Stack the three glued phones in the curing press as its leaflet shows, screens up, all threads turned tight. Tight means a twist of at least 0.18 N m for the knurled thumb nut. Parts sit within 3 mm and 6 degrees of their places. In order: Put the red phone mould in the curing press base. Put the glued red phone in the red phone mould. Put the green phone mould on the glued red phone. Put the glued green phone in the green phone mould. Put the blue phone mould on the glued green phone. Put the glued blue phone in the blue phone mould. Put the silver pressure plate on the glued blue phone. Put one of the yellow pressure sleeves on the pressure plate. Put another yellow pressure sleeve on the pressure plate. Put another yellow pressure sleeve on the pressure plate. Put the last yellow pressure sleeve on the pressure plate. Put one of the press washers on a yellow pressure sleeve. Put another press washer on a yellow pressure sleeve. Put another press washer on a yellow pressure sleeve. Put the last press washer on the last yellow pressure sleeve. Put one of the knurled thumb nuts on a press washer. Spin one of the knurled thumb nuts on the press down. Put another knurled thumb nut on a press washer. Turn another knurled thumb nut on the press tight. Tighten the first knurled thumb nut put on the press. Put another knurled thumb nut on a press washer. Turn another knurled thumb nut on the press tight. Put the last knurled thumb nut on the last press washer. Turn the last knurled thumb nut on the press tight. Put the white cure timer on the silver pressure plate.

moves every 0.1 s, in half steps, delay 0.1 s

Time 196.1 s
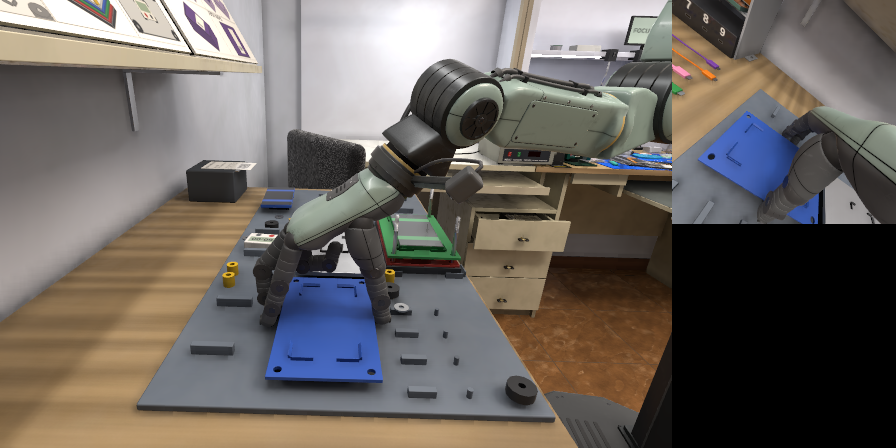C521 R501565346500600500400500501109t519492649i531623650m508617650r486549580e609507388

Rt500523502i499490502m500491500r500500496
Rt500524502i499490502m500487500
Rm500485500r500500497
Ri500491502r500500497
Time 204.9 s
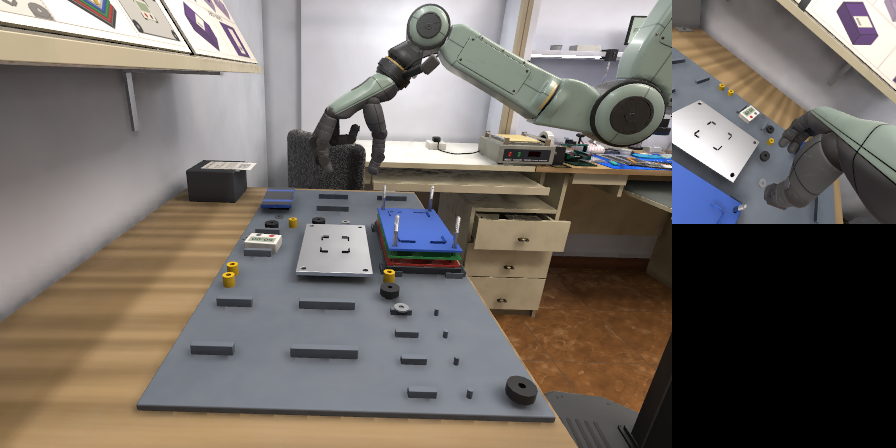C521 R507540430499600498400499498062t520515649i531595650m508597650r486548580e618513416

R419520569503498503500t500502500
R422522566503498503500i500498500
R427524563t500510499i500495500m500495499r500500498
R431524559t500501500i501500500m501500500r501500500
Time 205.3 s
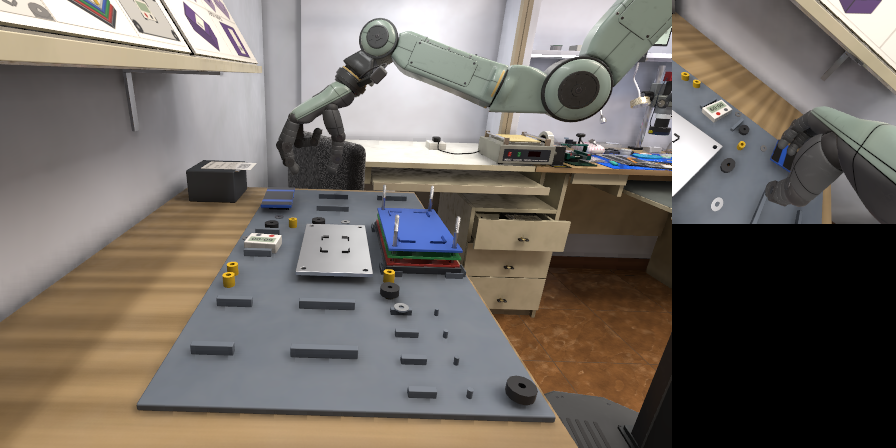C521 R491544443500600499400500496057t520518649i530593650m508593650r486548580e601505424

R438524552503498503500t500499500i500501500m500501500
R443522546r500500501
R450522541
R461518532
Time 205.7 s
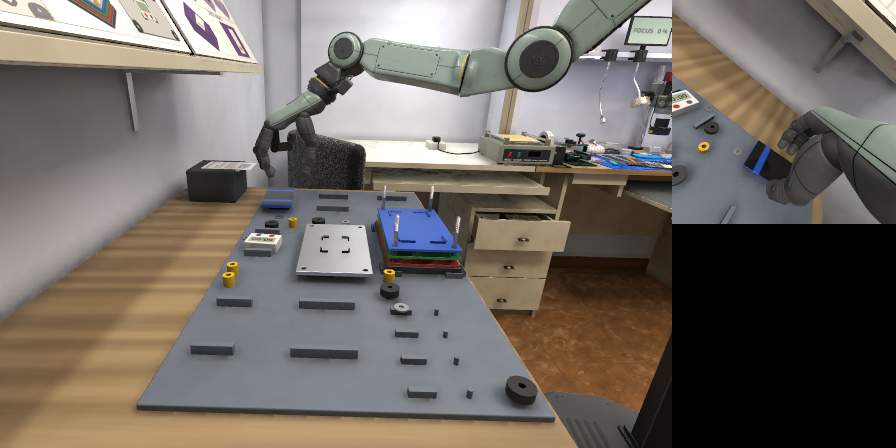C521 R475550456499600500400499495054t519519649i531593650m508593650r487548580e588493432

R474514522500498503500
R488508510
R497502500501500501500
hold
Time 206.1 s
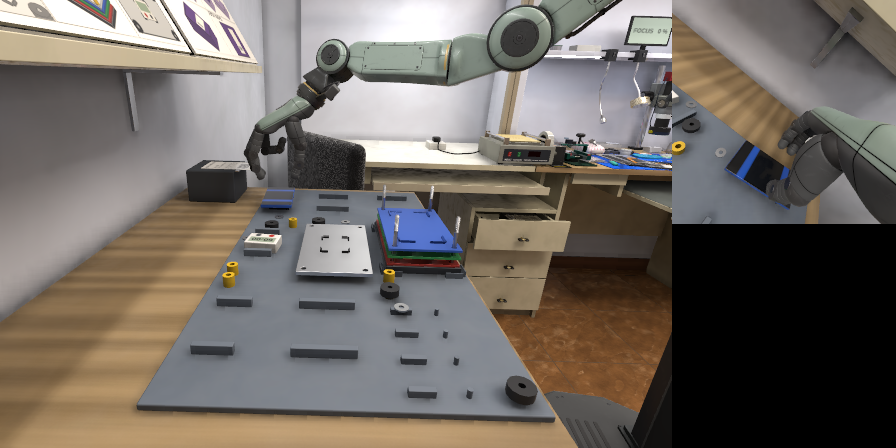C521 R470552461499600499400499494055t519519649i531593650m508593650r487548580e581485436

hold
R500502500
hold
R500510500
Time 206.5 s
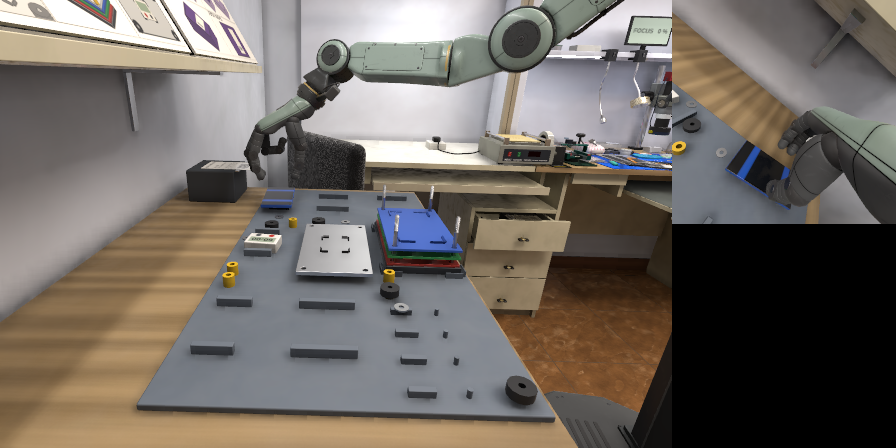C521 R471552460499600500400499494055t519519649i531593650m508593650r487548580e581486436

R499522499
R499530499
R500528500
R501526501
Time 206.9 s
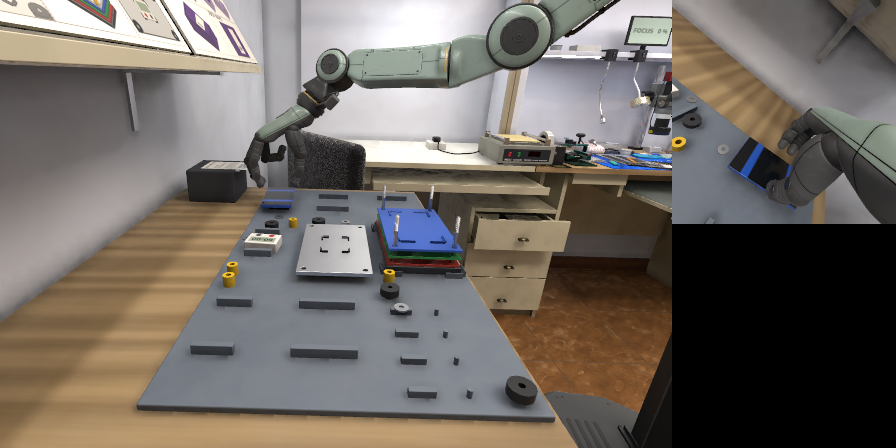C521 R470556460499600500400499494055t519519649i531593650m508593650r487548580e580485436

R501522501
R500518500
R499514499
R499508499
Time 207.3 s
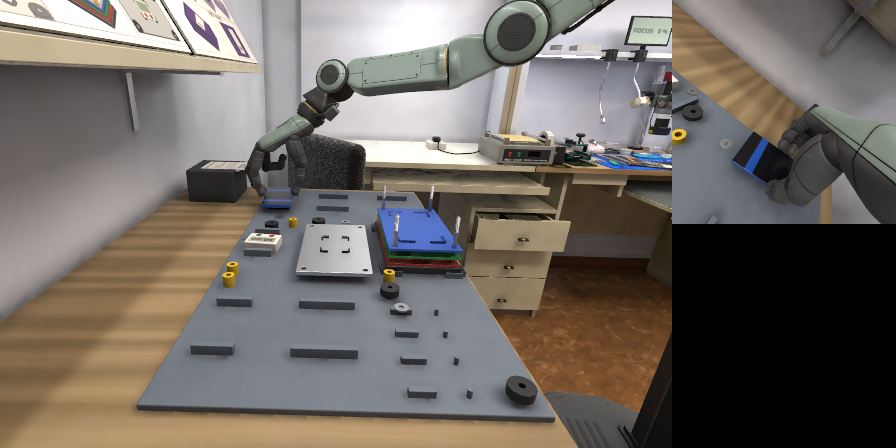C521 R470562460499600500400499494055t519519649i531593650m508593650r487548580e579483436

hold
hold
Rt500504500i500497500m500498500
Rt500507500i500494500m500494500
Rt500510500i500491500m500491500
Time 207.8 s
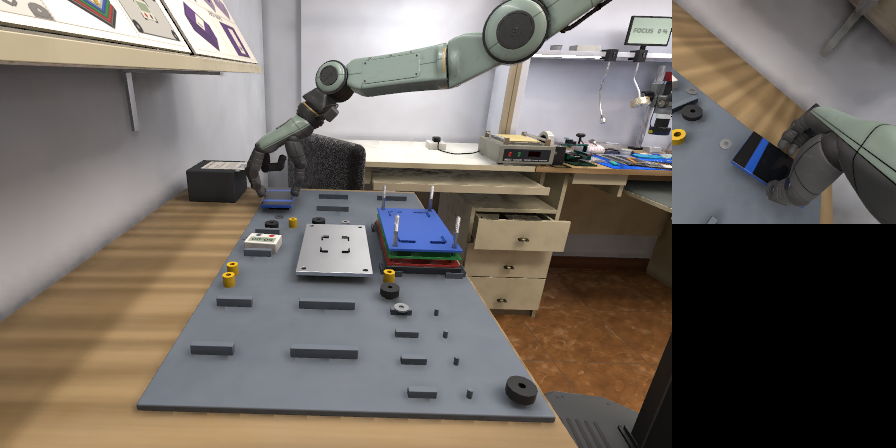C521 R470562460499600500400499494055t519519649i530592650m508593650r487548580e578482437

Rt500513500i500501500m500501500
Rt500512500
Rt501506498i500496499m500495498r500500499
Rt502514496i499488498m500488497r500500497
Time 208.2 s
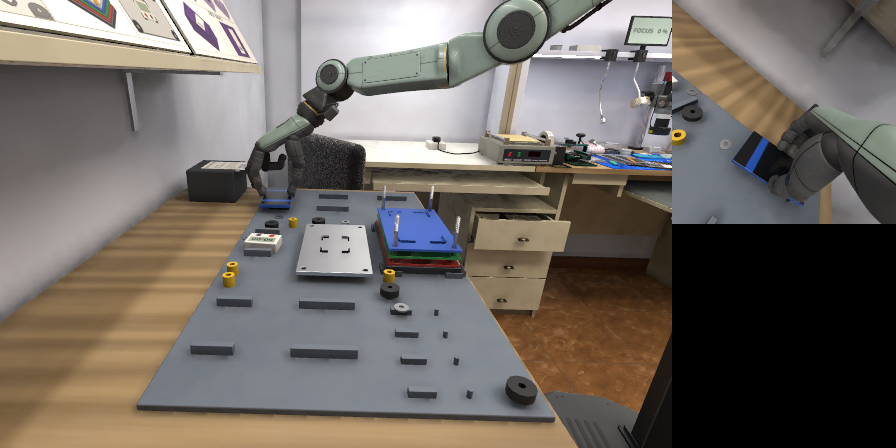C521 R470561460499600500400499494045t519527649i531590650m508592650r487548580e578482437

Rt503523493i499484497m500483496r500500496
hold
Rr500500497
Rt503526493r500500497
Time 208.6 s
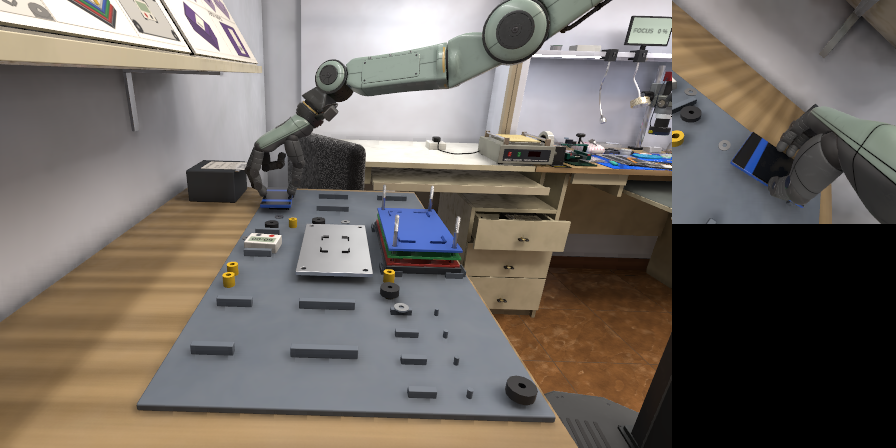C521 R470561460498600500400498495044t519525649i531586650m508590650r487549576e578482437

Rr500500497
Rr500501497
R503506500
Rr500501497
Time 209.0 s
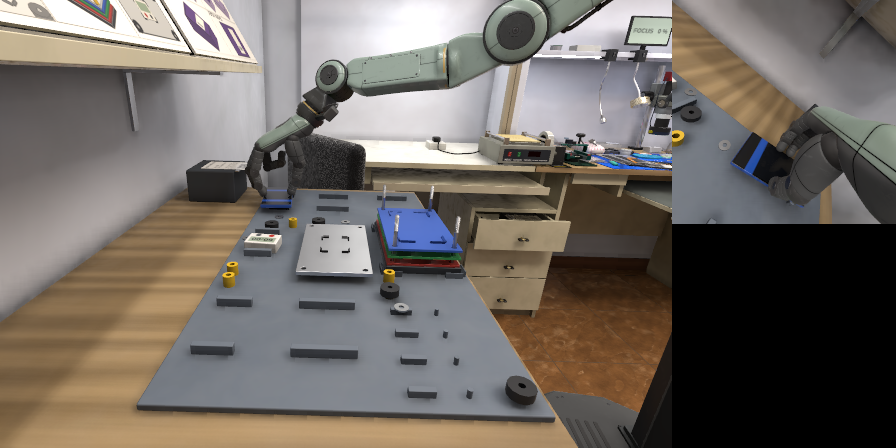C521 R470561460498600500400498495044t518525648i531586650m509590650r487549572e578483436

hold
R503504500r500501497
hold
hold
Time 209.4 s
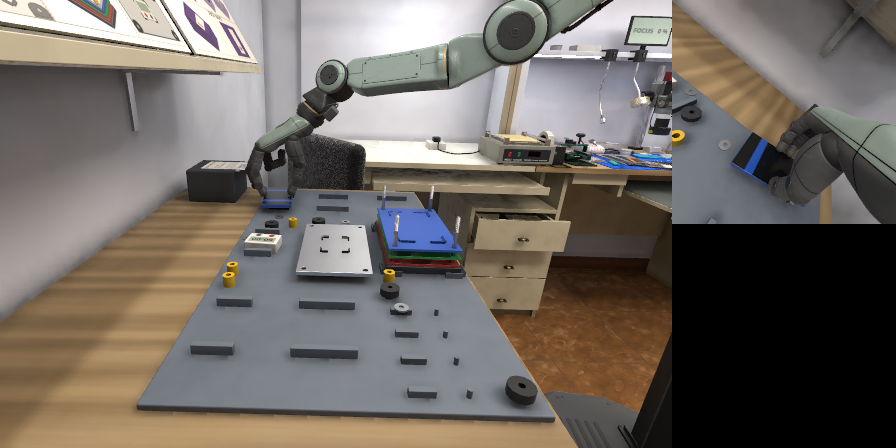C521 R470561460498600500400498495044t518525648i531586650m509590650r486550569e578483436

hold
R503502500
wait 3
R501500499
hold
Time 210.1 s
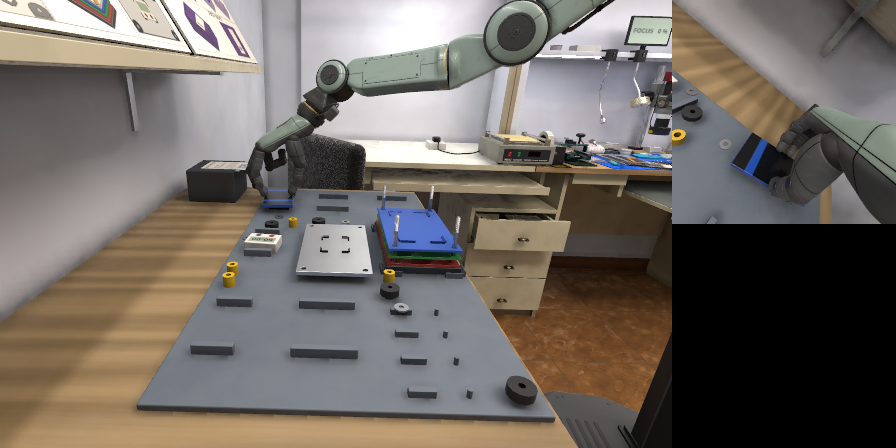C521 R470561460498600500400498494044t518525648i531586650m509590650r486551568e579483436

hold
R500490500
R501480499
R504468496
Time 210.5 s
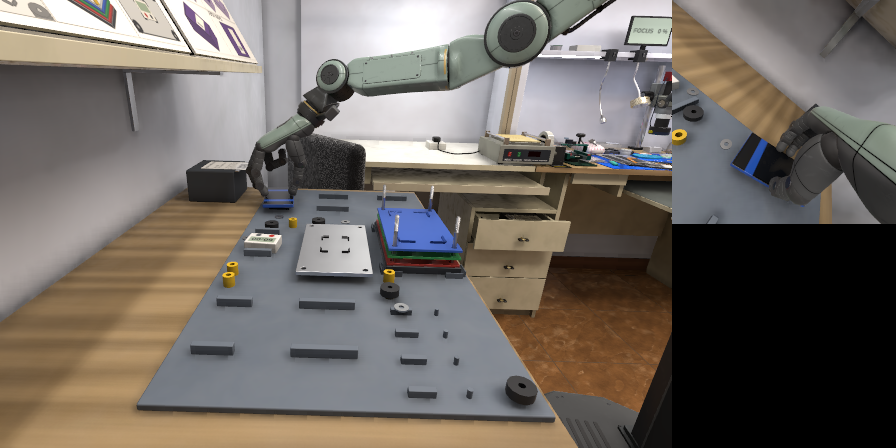C521 R471561460499600500400499494044t517525648i531586650m509590650r486551568e579484436

R510460493
R518452484
R526450475
R537454466499502499500
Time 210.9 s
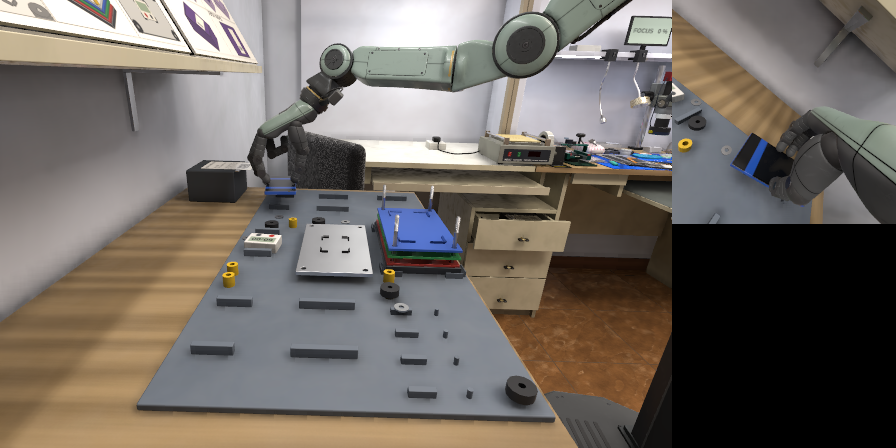C521 R473553458498600500400498494044t517525648i531586650m509590650r486551568e584489434

R545458460
R554464452
R560468444501502499500
R569472438
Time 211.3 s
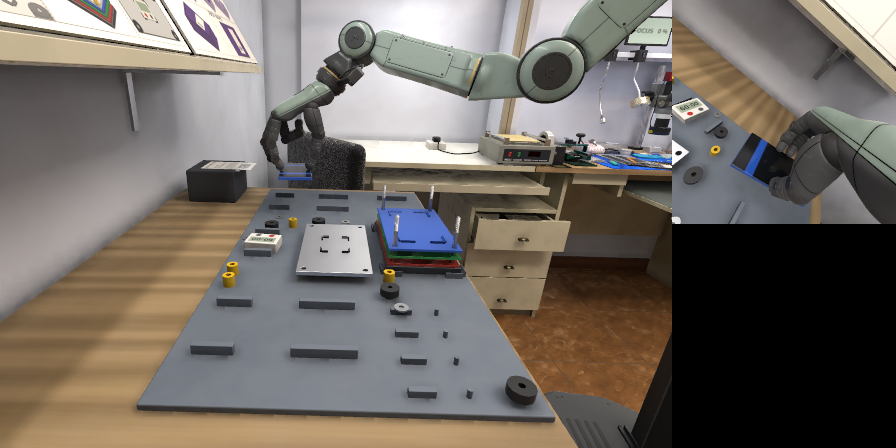C521 R481544451498600500400498495044t517525648i531586650m509590650r486551568e594499428

R573476434500502497500
R576480431
R577484430497502497500
R580490429
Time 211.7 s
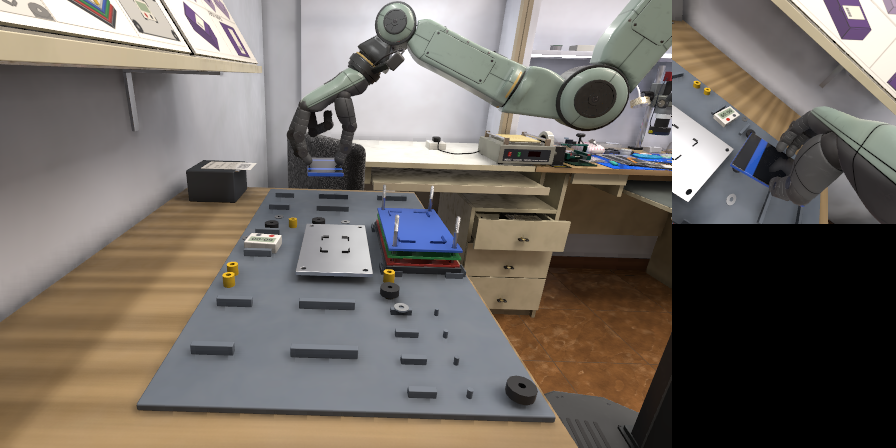C521 R498538435498600501400498497044t517525648i531586650m509590650r486551568e608509420

R581492428500502497500
R577496430
R573498431
R567500440497502497500
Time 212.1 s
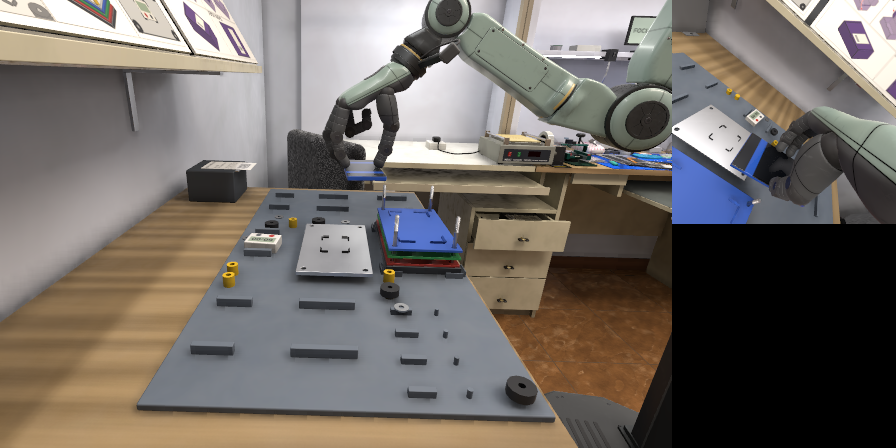C521 R516536420499600501400499499044t517525648i531586650m509590650r486551568e624515412

R561500447
R552502453
R543504460
R532502469
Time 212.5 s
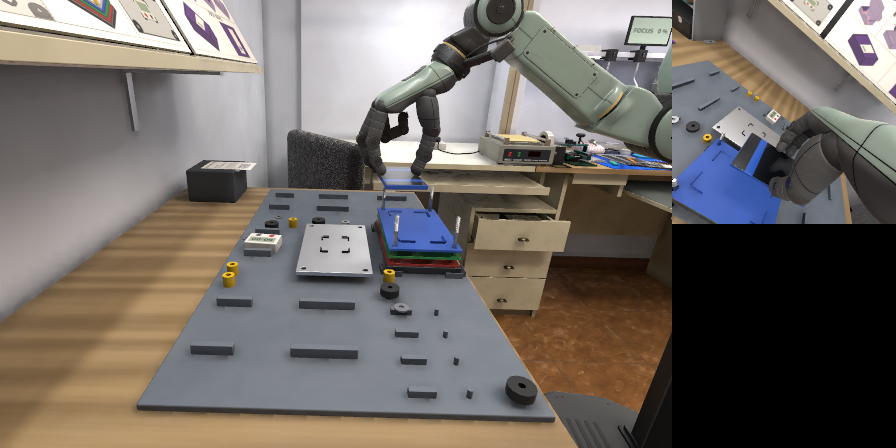C521 R530536408499600500400499500044t517525648i531586650m509590650r486551568e637518409

R525502477
R516510485501502499500
R507522493
R501532499
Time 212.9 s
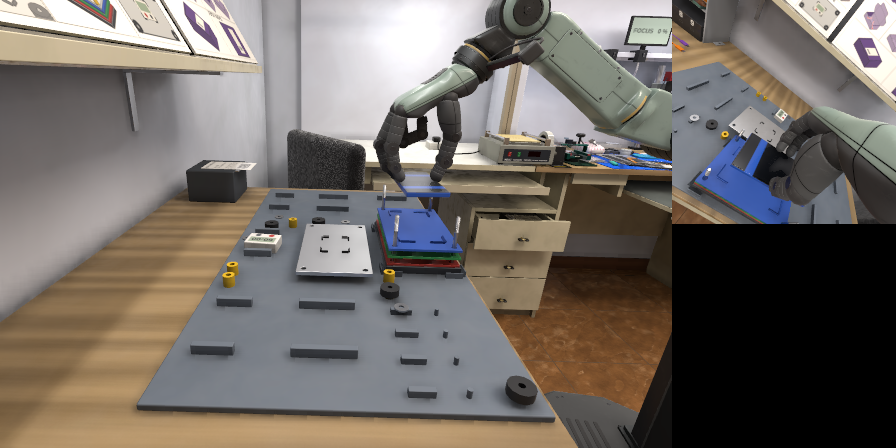C521 R535537403500600500400500501044t517525648i531586650m509590650r486551568e643518408

R500542500
R501542501
R501534501
R500522500499500501500
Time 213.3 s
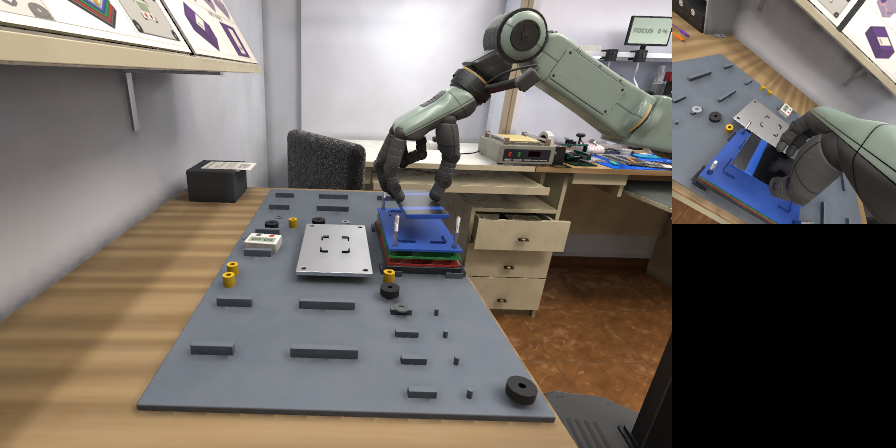C521 R536546402500600501400500501044t517525648i531586650m509590650r486551568e646519408

R500514500
R500510500
R500510500
R500508500
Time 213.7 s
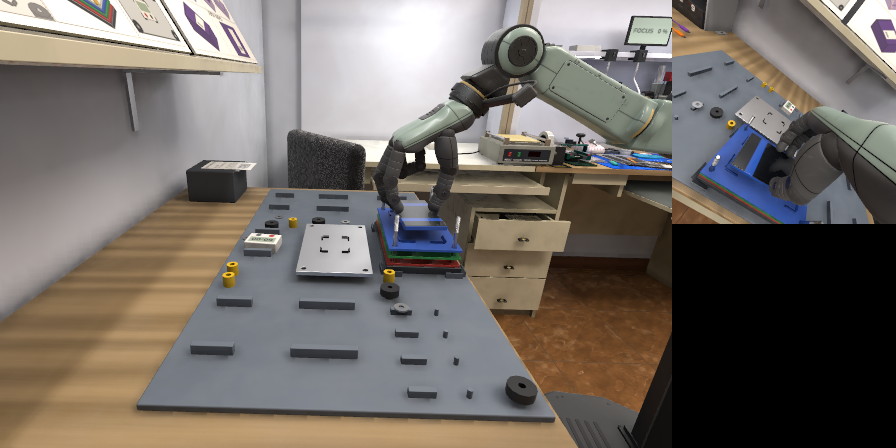C521 R536550402500600500400500501044t517525648i531586650m509590650r486551568e648519408

hold
hold
hold
R500504500500504500500
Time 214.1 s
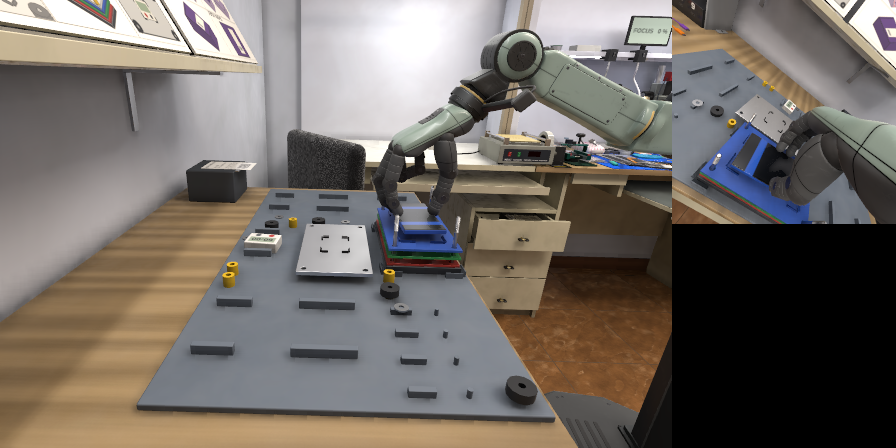C521 R536551402500600500400500501044t517525648i531586650m509590650r486551568e648519408

R503508500501510501500
R503510500
R500508500
R499506499
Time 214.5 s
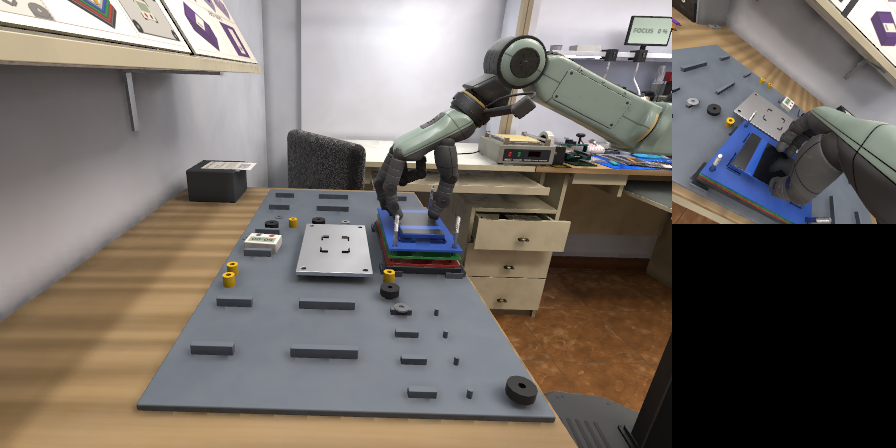C521 R536553403499600501400499505044t517525648i531586650m509590650r486551568e649519408

R500504500
hold
hold
hold
Rt504523495i498489498m499487496r500501501
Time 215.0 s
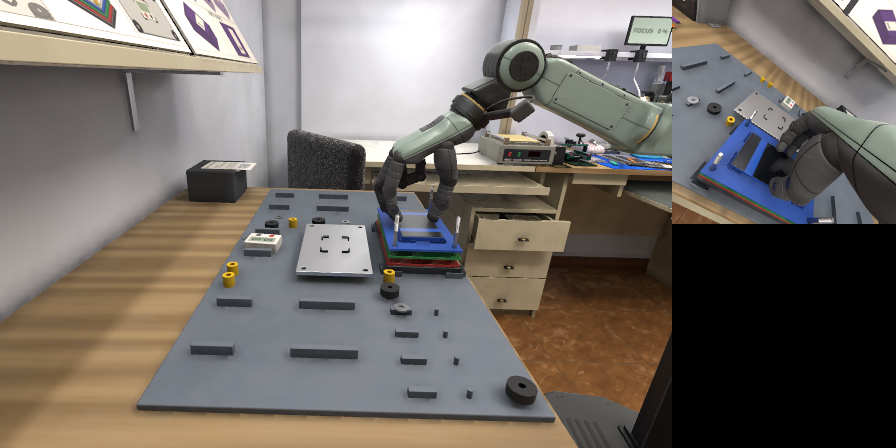C521 R536554403499600501400499505044t517525648i531586650m509590650r486551568e650519408

Rt503512498i499497499m499493498r500499505
Rt502498500i499505500m499501499r500497508
Rt502494500i500508500m500504499r500497509
Rt502492500i500508500m500504499r500499507
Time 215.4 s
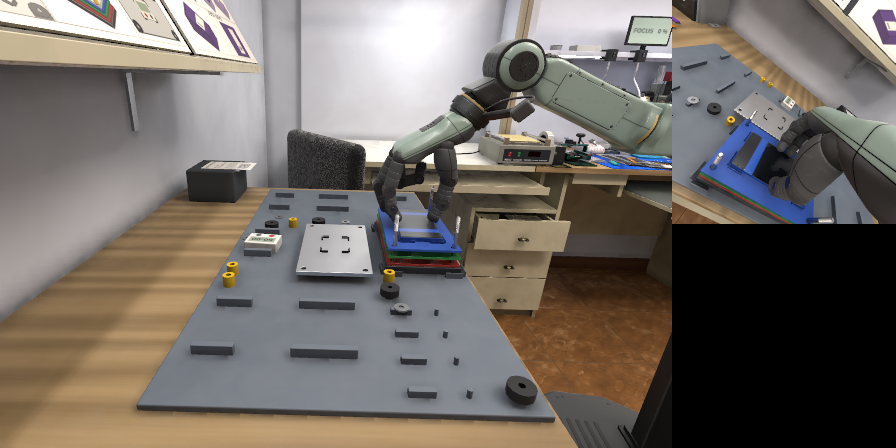C521 R536554403499600501400499505046t519525648i530588650m508590650r487548574e650519408

Rt501495500i500504500m500503500
Rt500498500i500501500
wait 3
R497496497
R494490497
